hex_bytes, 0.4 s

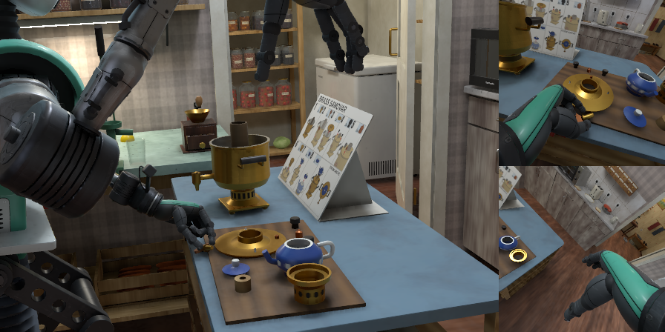R 65 78 752, 0 100 0, 91 -1 42, 96, tips 15 -12 123, 21 106 124, 4 106 125, -13 107 122, -28 104 102. L -130 515 1272, 47 69 -54, -76 1 -64, 8, tips 15 -30 125, 16 -64 126, 6 -43 75, -10 -40 66, -21 -39 60. Base. Camera 546, -1 26 97, 100 5 0

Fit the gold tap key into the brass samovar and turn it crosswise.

8008008008008008000008008008008008008008008008008008008008008008007D180482C800800800EB0800800800800800800800800800800800800800800800800800800
